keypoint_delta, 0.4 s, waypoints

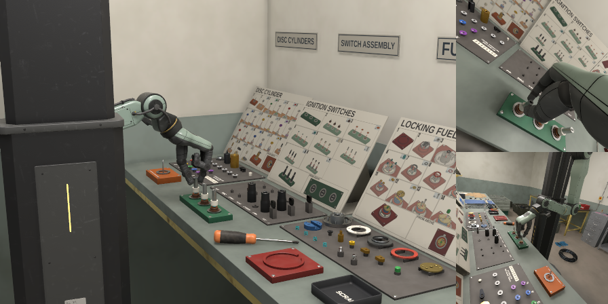R -97 450 1666, 5 100 2, 91 -5 41, 4, tips 19 40 149, 22 71 150, 8 54 76, -13 52 68. Base. Camera 1347, 0 22 98, 100 1 0

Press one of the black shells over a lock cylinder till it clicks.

R500500500495500498505500502t500497500i499504500m500499504r500498504 B500500500
